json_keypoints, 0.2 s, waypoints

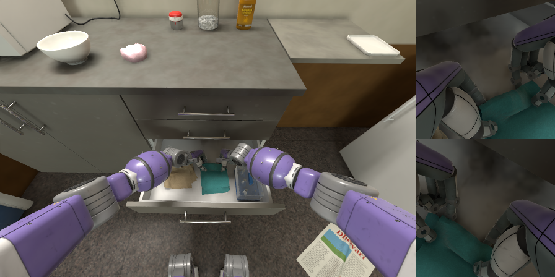R 515 -66 496, -24 17 -95, 97 9 -23, 10, tips 15 29 124, 15 64 125, 6 44 74, -10 40 66. L 514 12 495, -27 -43 -86, -96 22 19, 6, tips 15 -32 124, 16 -62 125, 6 -44 74, -10 -40 66. Base. Head 0 54. Camera 187 0 1192, 58 0 -81, 0 -100 0
{"right": {"points": [544.0, -87.1, 610.5, 500.2, -67.7, 499.5, 529.2, -64.9, 492.5], "thumb": [14.9, 29.0, 124.2], "index": [15.4, 64.2, 125.2], "middle": [5.9, 43.7, 73.7], "ring": [-9.8, 40.3, 65.9]}, "left": {"points": [546.2, 63.5, 598.6, 501.7, 15.0, 497.4, 526.5, 9.4, 492.5], "thumb": [15.2, -31.7, 124.1], "index": [15.6, -61.8, 125.3], "middle": [6.5, -43.6, 74.2], "ring": [-9.8, -40.1, 65.7]}, "base": [0.0, 0.0, 0.000], "head": [-0.001, 0.950]}

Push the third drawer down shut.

{"right": {"points": [541.0, -87.6, 615.3, 501.8, -68.4, 502.3, 535.1, -65.2, 496.3], "thumb": [14.9, 26.7, 124.1], "index": [15.3, 66.6, 125.1], "middle": [5.9, 43.6, 74.2], "ring": [-9.9, 40.5, 65.2]}, "left": {"points": [543.8, 63.7, 603.7, 503.4, 15.6, 500.4, 532.3, 9.1, 496.4], "thumb": [15.2, -28.5, 124.2], "index": [15.0, -65.5, 125.3], "middle": [6.4, -43.5, 73.7], "ring": [-9.8, -40.1, 65.8]}, "base": [-0.2, 0.0, 0.000], "head": [-0.001, 0.949]}
